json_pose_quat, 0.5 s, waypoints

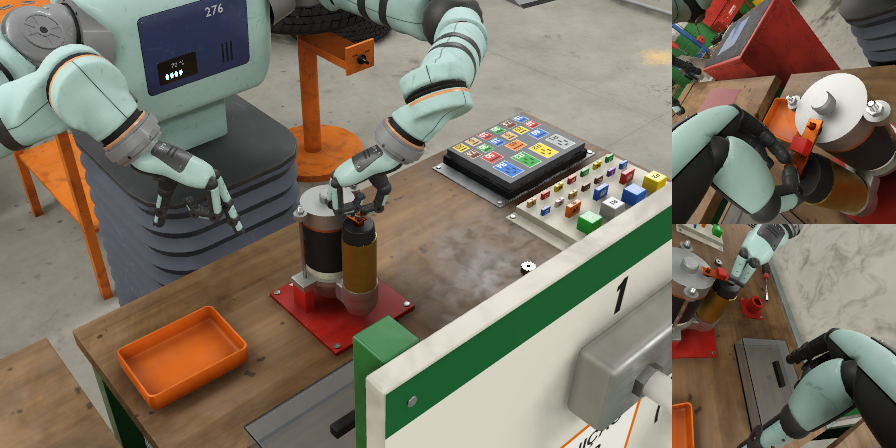R 454 -214 259, 0 0 -100, 76 65 0, 60, tips 13 -11 103, 13 88 104, 5 37 63. L 488 -5 186, 0 0 -100, 47 88 0, 1, tips 15 -28 90, 15 -47 92, 6 -36 62. Base. Camera 1133 -520 795, -64 48 -60, 62 79 -3
{"right": {"position": [0.454, -0.214, 0.259], "rotation": [0.000, -0.420, -0.908, -0.002], "gripper": 0.060, "thumb": [0.013, -0.011, 0.103], "index": [0.013, 0.088, 0.104], "middle": [0.005, 0.037, 0.063]}, "left": {"position": [0.488, -0.005, 0.186], "rotation": [0.001, 0.243, 0.970, 0.000], "gripper": 0.001, "thumb": [0.015, -0.028, 0.090], "index": [0.015, -0.047, 0.092], "middle": [0.006, -0.036, 0.062]}, "base": [0.000, 0.000, 0.000]}

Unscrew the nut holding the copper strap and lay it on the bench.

{"right": {"position": [0.454, -0.213, 0.260], "rotation": [0.000, -0.420, -0.908, -0.001], "thumb": [0.013, -0.010, 0.103], "index": [0.013, 0.089, 0.104], "middle": [0.005, 0.037, 0.062]}, "left": {"position": [0.490, -0.002, 0.186], "rotation": [0.001, -0.202, 0.979, 0.003], "gripper": 0.000, "thumb": [0.015, -0.036, 0.087], "index": [0.017, -0.039, 0.088], "middle": [0.006, -0.036, 0.056]}}
